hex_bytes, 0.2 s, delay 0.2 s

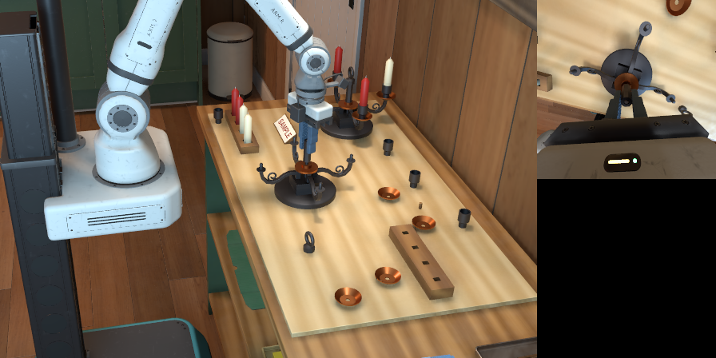R 114 854 1557, 0 100 0, 59 0 -81, 17. Base. Camera 998, 1 52 85, 100 -3 0

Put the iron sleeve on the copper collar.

80080182B800800800EA8800800800
